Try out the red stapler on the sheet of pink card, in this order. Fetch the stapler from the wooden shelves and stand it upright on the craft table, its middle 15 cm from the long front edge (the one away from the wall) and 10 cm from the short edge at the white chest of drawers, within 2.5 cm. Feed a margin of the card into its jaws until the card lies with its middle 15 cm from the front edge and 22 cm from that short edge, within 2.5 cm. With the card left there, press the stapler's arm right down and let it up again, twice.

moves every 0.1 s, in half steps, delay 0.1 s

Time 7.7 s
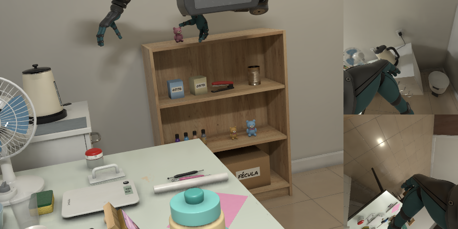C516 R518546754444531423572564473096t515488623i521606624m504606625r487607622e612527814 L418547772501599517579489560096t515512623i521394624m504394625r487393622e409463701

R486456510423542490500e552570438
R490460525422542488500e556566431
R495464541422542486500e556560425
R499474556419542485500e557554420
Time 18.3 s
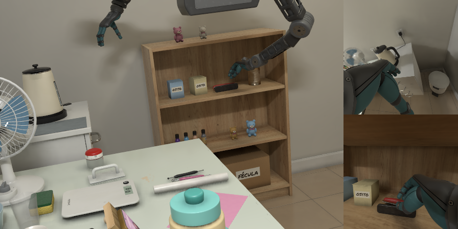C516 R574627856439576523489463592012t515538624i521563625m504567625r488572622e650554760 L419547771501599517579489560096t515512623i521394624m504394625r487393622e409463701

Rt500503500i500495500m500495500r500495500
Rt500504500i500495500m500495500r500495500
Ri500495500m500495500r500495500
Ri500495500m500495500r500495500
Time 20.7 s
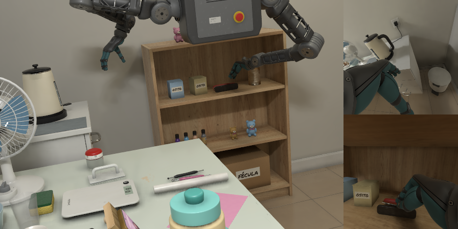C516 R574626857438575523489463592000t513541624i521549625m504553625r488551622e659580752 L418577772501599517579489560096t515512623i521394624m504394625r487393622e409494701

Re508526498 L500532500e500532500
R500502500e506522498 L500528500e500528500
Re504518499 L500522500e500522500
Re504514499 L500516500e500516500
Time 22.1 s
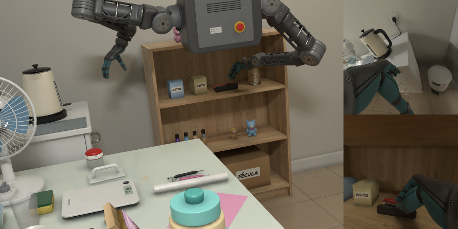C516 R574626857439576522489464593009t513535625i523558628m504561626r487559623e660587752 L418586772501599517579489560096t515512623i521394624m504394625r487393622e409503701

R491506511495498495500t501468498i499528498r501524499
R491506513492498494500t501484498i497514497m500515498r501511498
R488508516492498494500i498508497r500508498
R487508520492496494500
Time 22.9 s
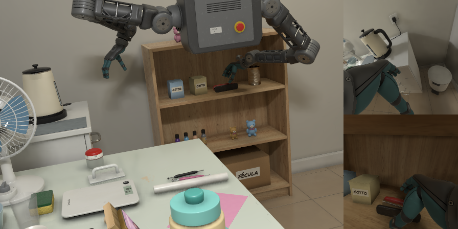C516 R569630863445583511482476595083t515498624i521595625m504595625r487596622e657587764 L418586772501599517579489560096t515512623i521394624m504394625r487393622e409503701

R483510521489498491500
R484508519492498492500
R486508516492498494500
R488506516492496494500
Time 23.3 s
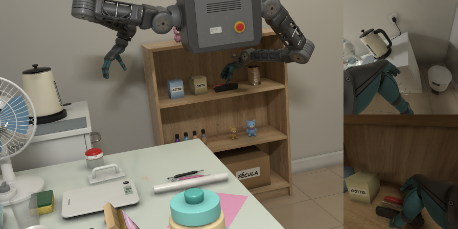C516 R566632867450587503479484597082t515498624i521595625m504595625r487596622e653587772 L418586772501599517579489560096t515512623i521394624m504394625r487393622e409503701

R492506515492498494500
R491504511495498495500
R493504506
R495502505498500499500
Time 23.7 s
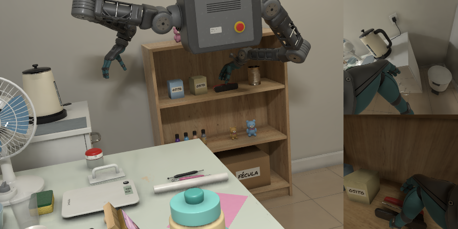C516 R564633870453588499477490597082t515498624i521595625m504595625r487596622e650587777 L418586772501599517579489560096t515512623i521394624m504394625r487393622e409503701

R499502502498500499500
hold
hold
hold
R501512502493496498500
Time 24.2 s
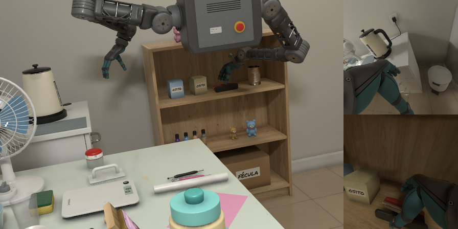C516 R564633870454589498477491597082t515498624i521595625m504595625r487596622e649587778 L418586772501599517579489560096t515512623i521394624m504394625r487393622e409503701

R500522506484492496500m500499500
R499528511478488494500r500499500
R496530509475486492500t500501500i500499500
R496530507475486492500
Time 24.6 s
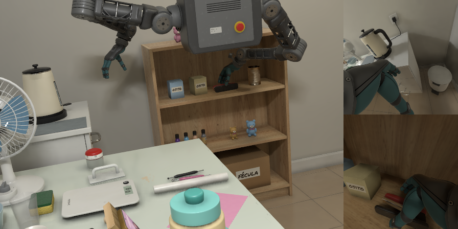C516 R564638871457589485471503596081t515498624i521595625m504595625r487595622e647586782 L418586772501599517579489560096t515512623i521394624m504394625r487393622e409503701

R497528505479488493500
R499516504486494495500
hold
Rr500501500
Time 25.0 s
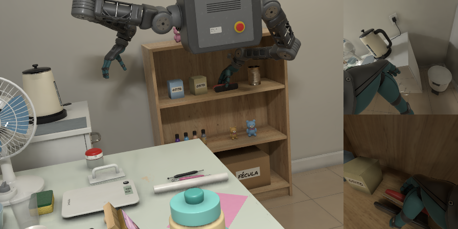C516 R563642872462588471465515593080t515499624i521594625m504594625r488594622e642584789 L418586772501599517579489560096t515512623i521394624m504394625r487393622e409503701

R501504498500500500500t500506500i500493500m500495500r500495500
hold
Rt500506500i500494500m500495500
Rt500506500i500494500m500495500r499495500
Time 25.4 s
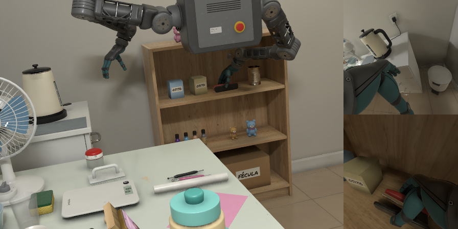C516 R563642872462588471465515593070t515504624i521588625m504590625r488591621e641584789 L418586772501599517579489560096t515512623i521394624m504394625r487393622e409503701

Rt500505500i500494500m500495500r499495500
R499502498t500505500i501494500m500495500r499495500
Rt499500500i501495500m500495500r500495500
Ri500495500m500495500r500495500
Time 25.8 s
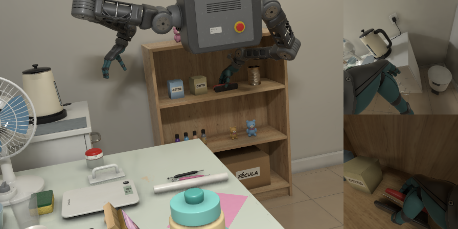C516 R564642871462588471465515593059t516509624i521581625m504584625r488586621e641584789 L418586772501599517579489560096t515512623i521394624m504394625r487393622e409503701

Ri500500501m500495500r500495500
Ri500501500m500495500r500495500
Rm500495500r500495500
Rt500505500i500498499m500499499r500494500
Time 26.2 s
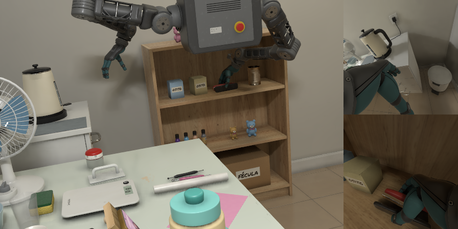C516 R563642871462588471465516593057t515508624i521581625m504579626r488580621e641585789 L418586772501599517579489560096t515512623i521394624m504394625r487393622e409503701

Rt501512500i500494500m500498499
Rt501518499i499491500m500496499
Rt501518498i499490499m500494499r500498500
Rt501518498i500489499m500493499
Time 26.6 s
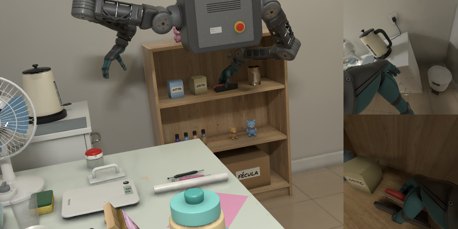C516 R563642871462588471465516593054t515510624i521580626m504579625r488576621e641585789 L418586772501599517579489560096t515512623i521394624m504394625r487393622e409503701

Rm500493499r500497500
hold
hold
R502496499507500502500
R503492497516500504500
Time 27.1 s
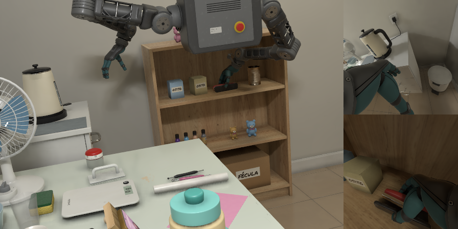C516 R563642871462588471465515593052t515511624i521578626m504578625r488575622e641585789 L418586772501599517579489560096t515512623i521394624m504394625r487393622e409503701

R505488495525500508500
R505486495531500508500
R504486493534500511500
R506486492536500511500e533504460
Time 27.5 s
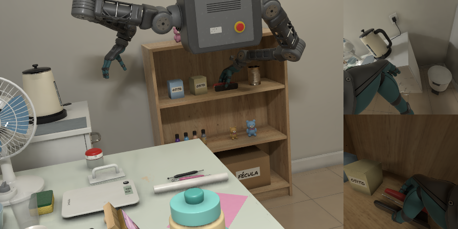C516 R564640871457590487465496594052t515511624i521578626m504578626r488575622e646586784 L418586772501599517579489560096t515512623i521394624m504394625r487393622e409503701

R506490490536500511500e528504459
R506490492538500510500e522506461
R506494490539500512500e516508460
R506496490539500512500t499518498r500497499e515508465
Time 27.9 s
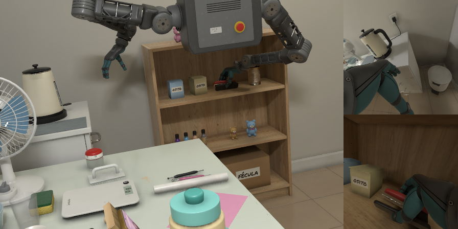C516 R565638870450586510466470589052t515511624i521578626m504578626r488575622e651587775 L418586772501599517579489560096t515512623i521394624m504394625r487393622e409503701

R508500490536502511500e513504472
R506500490536502511500
R506502490536500511500
R506506490536500511500e505498495
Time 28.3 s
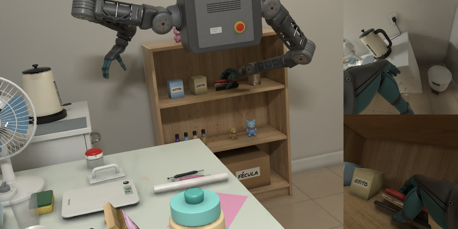C516 R566638869444576532470445578052t514511624i521578626m504577625r487575621e654588769 L418586772501599517579489560096t515512623i521394624m504394625r487393622e409503701

R506508492536500511500e501498502
R507508494536500511500
R502508493532500510500
R502508493527500507500
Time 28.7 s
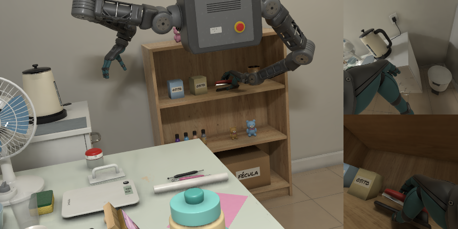C516 R567639868438562549475426562052t514511624i521578626m504577625r487575621e654588769 L418586772501599517579489560096t515512623i521394624m504394625r487393622e409503701

R501508496520500505500
R501508498514500505500
R502506499507500502500
hold
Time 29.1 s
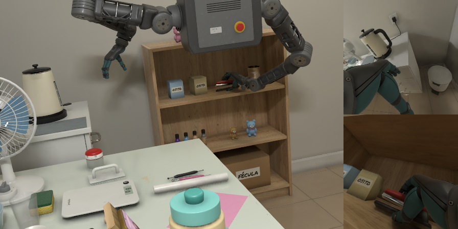C516 R567640867436552557478417552051t515512624i521578626m504577625r487575621e651590769 L418586772501599517579489560096t515512623i521394624m504394625r487393622e409503701

hold
Rt499512499i499493499m500496499r500498500
R501502502t500504500i500497500m500498500r500499500 L500500500
R501500502t500499500i500501500m500501500r500501500
R500498500t500497500i500502500m500503500r500503500
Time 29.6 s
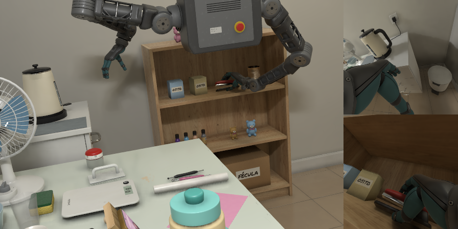C516 R567639867436552557478417551052t515511624i521579626m504578626r487575621e651590769 L418587772501599517579489560096t515512623i521394624m504394625r487393622e409503701

R499498498t499496500i500504500m500504500r500505500
R499496498t499495500i500505500m500507500r500510500
R501496496m500505500r500508500
R502498493t499496500
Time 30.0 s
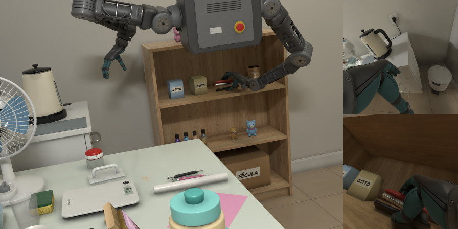C516 R567639867436552557478417551060t515509624i521584626m504583626r487581621e651590768 L418587772501599517579489560096t515512623i521394624m504394625r487393622e409503701

R503500489m500500499
R505500486i500499500
R506500484
R505498482
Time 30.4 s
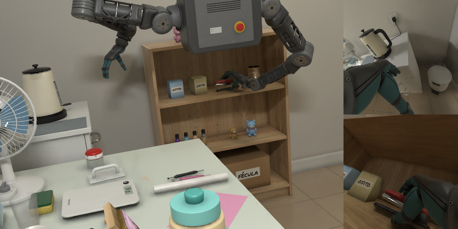C516 R567638865436552557478417551064t515507625i521586626m504586625r487586621e653590767 L418587772501599517579489560096t515512623i521394624m504394625r487393622e409503701

R505496482
R505494482498500501500i500501500
R511484487490504501500t501505500i500499500m500499500
R520474488478508504500t501512500i500495500m501497500r500499500
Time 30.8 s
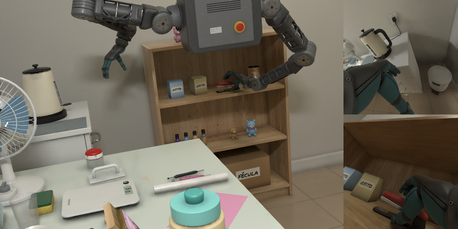C516 R569638862436552557478417552065t514505625i521585626m504586625r487586621e655589764 L418587772501599517579489560096t515512623i521394624m504394625r487393622e409503701

R530466488466512505500t501503500i500499500m500499501
R535464484458514505500t500504500i500497500m500497500r500498500
R536466480454514504500t500498500i500501500m500499500
R537468477452514505500i500499500m500498500r500498500e439554382
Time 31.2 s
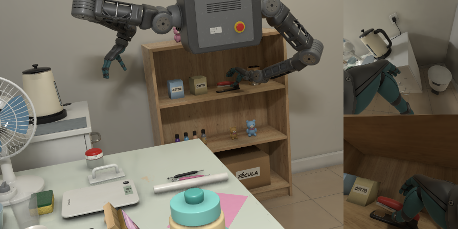C516 R574632859439562549485430570056t515512625i521583626m504584625r487585621e660588754 L419587772501599517579489560096t515512623i521394624m504394625r487393622e409503701

R536476480452514505500t500499500r500498500e399570387
R538486486452516505500e392560422
R525494493466512503500
R515498500484506500500
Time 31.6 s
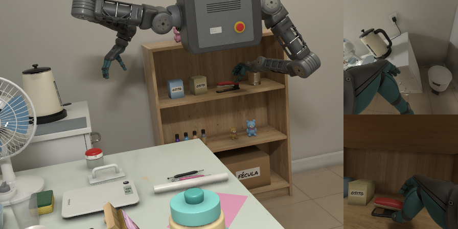C516 R581627854440573532494457590055t515512625i521582626m504582625r487583621e644599734 L418587771501599517579489560096t515512623i521394624m504394625r487393622e409503701

hold
R500500500500500500500
hold
hold
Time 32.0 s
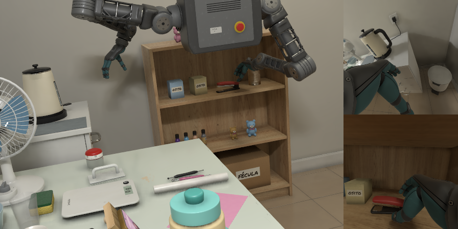C516 R583627854441575528497463593055t515512625i521582626m504582625r487582621e641600733 L418587772501599517579489560096t515512623i521394624m504394625r487393622e409503701

hold
R500502500 L500498500
L500494500
Re500488500 L500488500e500488500
Re502478501 L500482500e500480500
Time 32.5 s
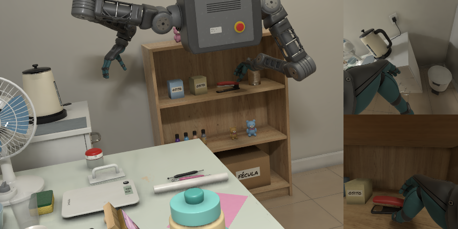C516 R582627854440575528497463593055t515512625i521582626m504582625r487582621e640600733 L418586772501599517579489560096t515512623i521394624m504394625r487393622e409503701

Re503470503 L500476500e498474501
Re505470505 L500474500e500472500
Re505466505 L500468500e500468500
Re506462507 L500464500e500464500
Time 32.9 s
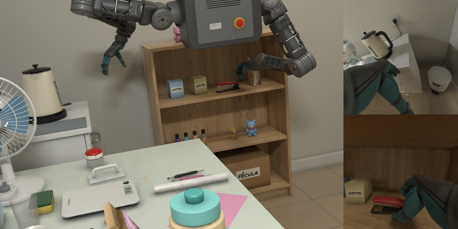C516 R582627854440575528497463593055t515512625i521582626m504582625r487582621e641595733 L418581772501599517579489560096t515512623i521394624m504394625r487393622e409498701

Re509456510 L500460500e500460500
R498502501e511452511 L500458500e500458500
Re512450515 L500456500e500456500
Re515448517 L500454500e500454500
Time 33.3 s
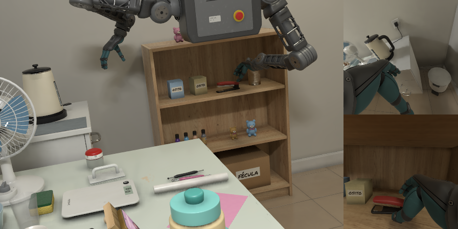C516 R582627854440575528497463593055t515512625i521582626m504582625r487582621e643587735 L418574772501599517579489560096t515512623i521394624m504394625r487393622e409491701

Re518448520 L500454500e500454500
Re519448524 L500454500e500454500
R500500500e522444529 L500454500e500454500
R498498501e531438539 L500454500e500454500
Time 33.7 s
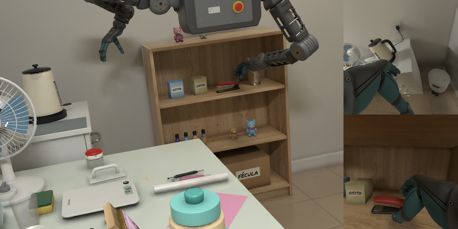C516 R582627854440575528497463593055t515512625i521582626m504582625r487582621e646576739 L418564772501599517579489560096t515512623i521394624m504394625r487393622e409481701

Re538432550 L500456500e500456500
Re542424563 L500460500e498460501
Re536426565 L500464500e499462502
Re523440554 L500468500e499466502
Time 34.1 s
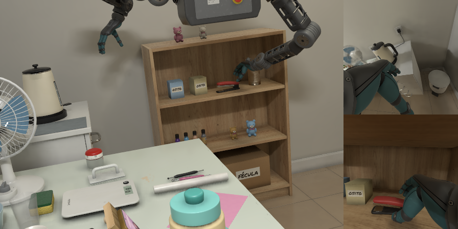C516 R582627854440575528497463593055t515512625i521582626m504582625r487582621e653563748 L418555772501599517579489560096t515512623i521394624m504394625r487393622e409472701

R500500500e510458537 L500474500e500472500
Re502472524 L500476500e500478500
R500498500e500480515 L500482500e500482500
Re498488509 L500488500
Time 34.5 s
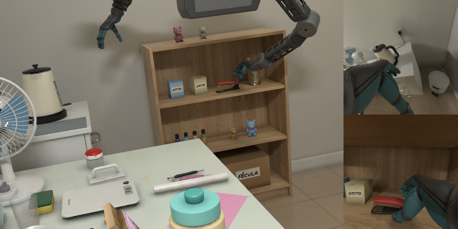C516 R582627854441575528497463593055t515512625i521582626m504582625r487582621e656553757 L418549772501599517579489560096t515512623i521394624m504394625r487393622e409466701

L500494500
hold
L500498500
hold
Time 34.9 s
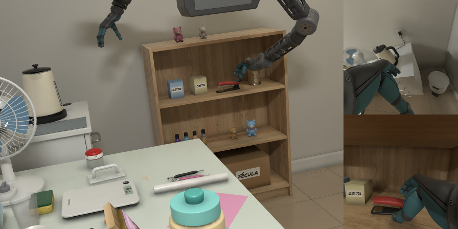C516 R583627854441575528497463593055t515512625i521582626m504582625r487582621e656551758 L419548772501599517579489560096t515512623i521394624m504394625r487393622e409465701

hold
R490502509500498500500
R480506518t500501500
R465512532500496500500
R455518539500496500500
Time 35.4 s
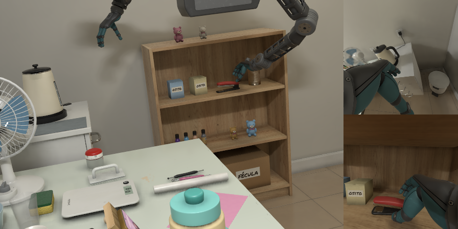C516 R581628855440575528496463593055t515512625i521582626m504582625r487582621e655552760 L419548772501599517579489560096t515512623i521394624m504394625r487393622e409465701

R455522541500494500500
R461528533t500501500m500499500r500499500
R476530525500498500500i500499500
R483532515
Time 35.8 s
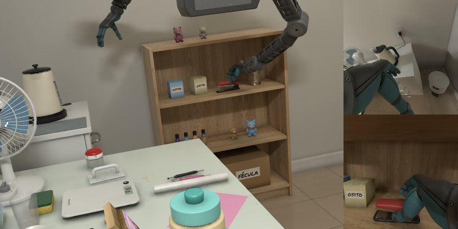C516 R572632863439575526494463593054t515513625i521582626m504581625r487582621e647553771 L418548772501599517579489560096t515512623i521394624m504394625r487393622e409465701

R490530509
R493526506
R497516505
R499506502
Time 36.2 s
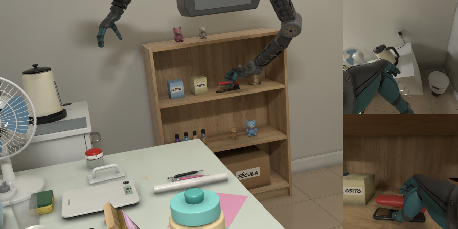C516 R570638865439575526494463593053t515513625i521581626m504581625r487582621e642554776 L418548772501599517579489560096t515512623i521394624m504394625r487393622e409465701

hold
Rt500504500i500495500m500495500r500495500
hold
Rt500504500i500494500m500495500r500495500
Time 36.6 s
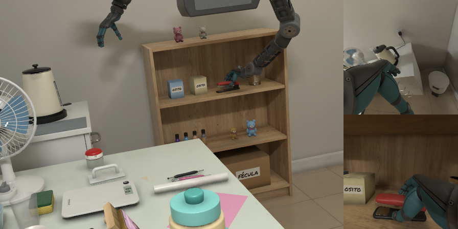C516 R570639866439575526494463593048t515515625i521578626m504578625r487579621e641554777 L418548772501599517579489560096t515512623i521394624m504394625r487393622e409465701

Rt500504500i500494500m500495500r500495500
Rt500504500i500494500m500495500r500495500
Rt500504500i500493500m500495500r500495500
Rt500505500i500493500m500495500r500495500
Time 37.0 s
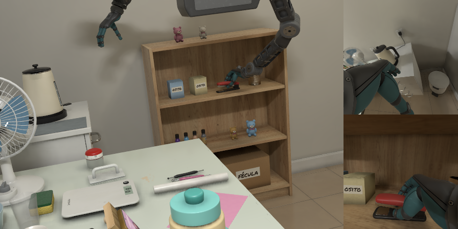C516 R570639866439575526494463593037t515520625i521571626m504572625r487573621e641554777 L418548772501599517579489560096t515512623i521394624m504394625r487393622e409465701

Rt500505500i500498500m500495500r500495500
R499500498500498500500t499505500i500499499m500494500r500495500
Rt499505500m500499500r500495500
Rt500506499i500493499m500498499r500499500
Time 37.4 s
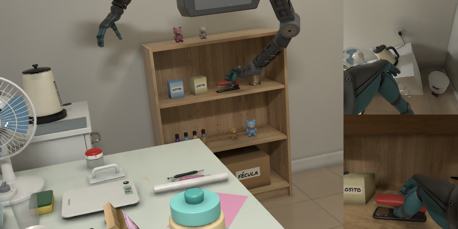C516 R570639866439575525493463593028t515524625i521568626m504567626r487567622e641554777 L418548772501599517579489560096t515512623i521394624m504394625r487393622e409465701

Rt502518495i500486497m500495498r500498499
Rt503528489i499481494m500491496r501496499
Rt503530488i499481493m501491496
Rt503530489i499479493m501491497
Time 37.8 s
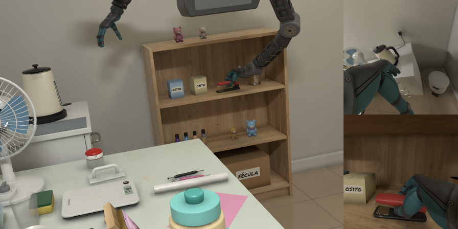C516 R570639865439575525493463593023t516527624i521566625m504565625r488565621e641554778 L418548772501599517579489560096t515512623i521394624m504394625r487393622e409465701

R501500502r500497499
hold
hold
hold
R501488489
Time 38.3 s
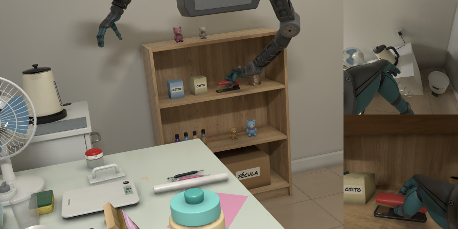C516 R570639866439575525493463593022t516527624i522566625m504563625r488563621e641554778 L418548772501599517579489560096t515512623i521394624m504394625r487393622e409465701

R504474476
R509462458
R514456446
R518456429500502500500
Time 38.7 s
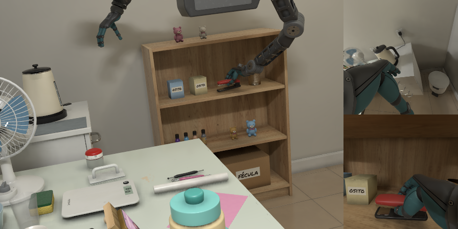C516 R570635861439575525493463593022t515527624i522565625m504563625r488562621e646554771 L418548772501599517579489560096t515512623i521394624m504394625r487393622e409465701

R520460416t505531488m500494498r500499500e537502392
R523464401
R523462396
R522460392500504500500
